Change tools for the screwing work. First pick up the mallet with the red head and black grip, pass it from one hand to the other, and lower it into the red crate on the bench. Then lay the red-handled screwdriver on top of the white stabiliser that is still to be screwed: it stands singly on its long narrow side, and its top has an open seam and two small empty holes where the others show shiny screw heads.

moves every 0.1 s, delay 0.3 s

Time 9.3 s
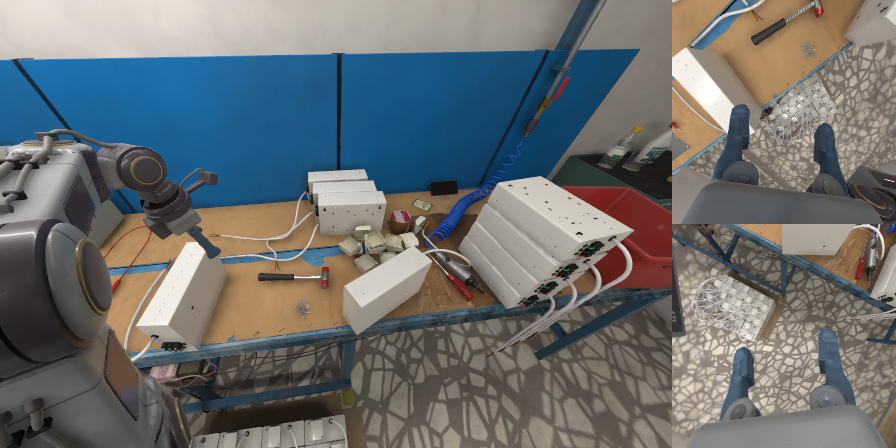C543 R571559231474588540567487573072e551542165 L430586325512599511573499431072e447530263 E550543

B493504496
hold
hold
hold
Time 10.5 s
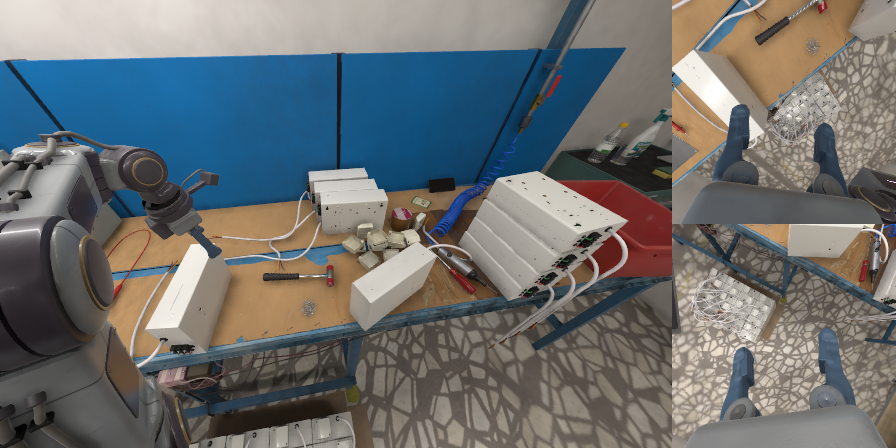C543 R571559233475588541560481578072e550542166 L430589327515598512570497429072e445530266 E550543

R490504525517463477500e484490517 L498536537506516488500
R490504525518462476500e480488515 L498536538506516488500
R491503525518461476500e479489513 L499537538507517487500e466529545
R491503525518462475500e481491512 L499537538507516487500e465535545
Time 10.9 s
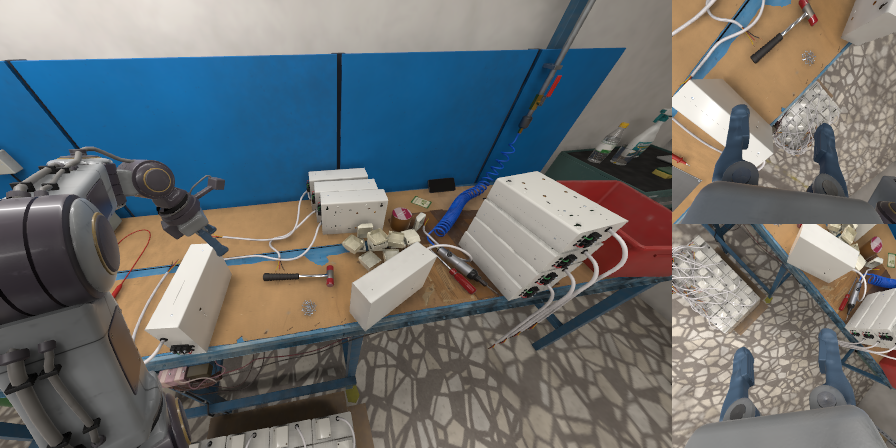C543 R568561239479586546524459588072e547540172 L429598337528595513559494419072e437534277 E550543

R491503525518462475500e484492510 L498537538507516487500
R490503525518462475500e487495510 L498537538506516487500
R490504525518461476500e492498510 L498537537506516487500
R490504525518461475500e496500510 L499538537506516487500
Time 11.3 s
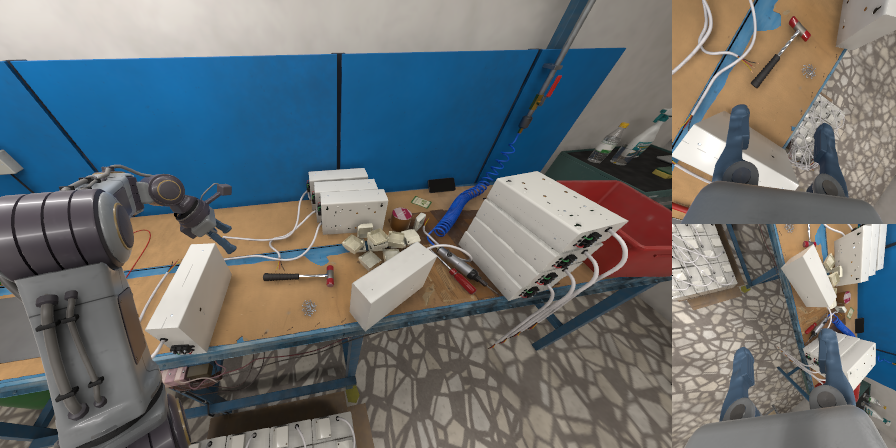C543 R565562247480582554475442578072e541537176 L429610349543589512542492410072e426544291 E550543

R490504525518462475500e498502512 L500538536507516488500
R490505526518462475484e499504514 L502538534507515488484
R489506527518463474500e498504517 L506537530506512489500
R489508529518464473500e497504518 L510536524505510490500
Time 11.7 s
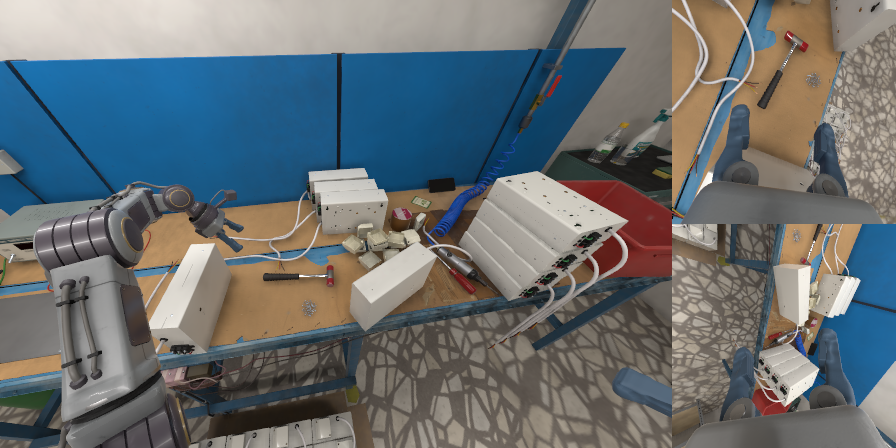C543 R562563255476576560432443546072e539537179 L429621361557582507523493403072e411563301 E550543

R488510530518465471500e493504520 L515536517504508492500
R487512532519466470500 L521536511504506494500
R487514534520467469500 L529537505503504496500
R486516535520468468500 L535537501503503497500
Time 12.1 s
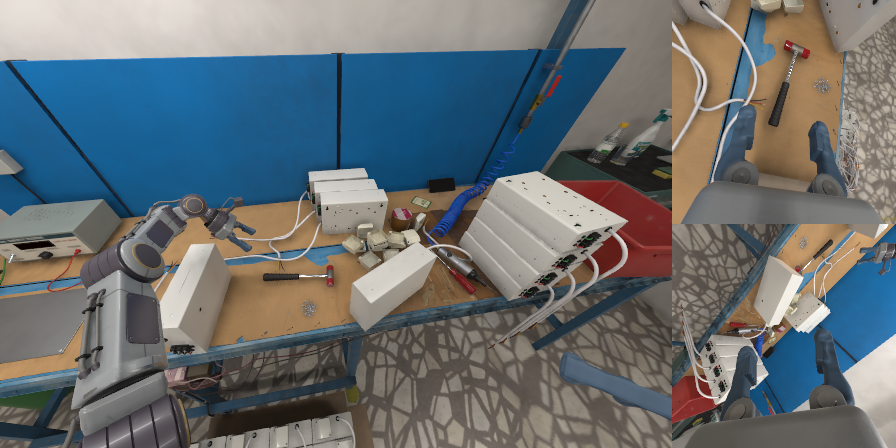C543 R559565264473571564408462503057e539538185 L432633369566575503509496401056e406583306 E550543

R486516536520469468500e486505524 L540538497
R486517537520470467500e487507524 L542538494
R486517537521470467500e490510524 L543537493501501499500
R486518537521470468500e493512522 L543537492501501499500
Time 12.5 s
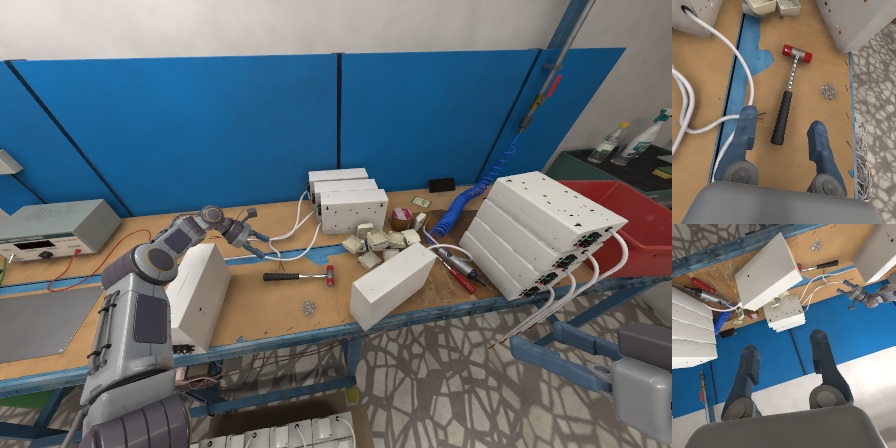C543 R554570275472567569407498464056e535540193 L442645370570572502505498400056e409586308 E550543

R486517534520472470500e497513521 L540535493501501499500
R487515531518475473500e499513519 L537532493
R490511524514480478500e500511514 L529525494
R493508518510486484500e502509509 L522519496501500499500
